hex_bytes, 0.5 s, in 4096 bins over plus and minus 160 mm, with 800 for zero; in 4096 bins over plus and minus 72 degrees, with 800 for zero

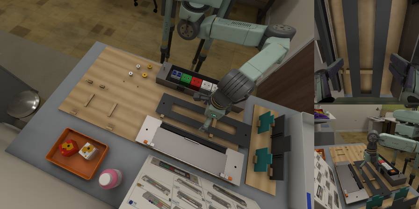R 224 577 217, 0 100 0, 38 0 92, 114. Base. Camera 624, 3 90 42, 100 -4 0

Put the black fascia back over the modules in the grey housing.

8098008F48008008000D4800800800
